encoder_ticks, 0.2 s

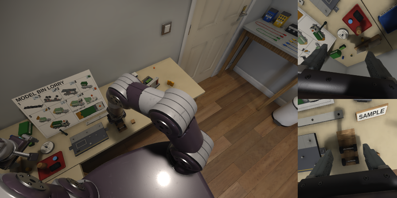R joints -31 34 59 70 -77 7 -82, 437 11 79, 30 4 -95, 16 -99 1, 74. L joints 39 2 34 120 16 5 -9, 333 403 271, 27 19 -94, -71 70 -6, 94. Torso joints 874. Base. Camera 7 -25 887, 51 -21 -84, -38 -93 0
1690,2429,2715,2843,1174,2128,1114,74,2491,2072,2432,3411,2232,2104,1945,94,874,0,0,2048

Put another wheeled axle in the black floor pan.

1690,2432,2723,2832,1171,2127,1117,74,2491,2073,2431,3410,2231,2104,1946,94,874,0,0,2048
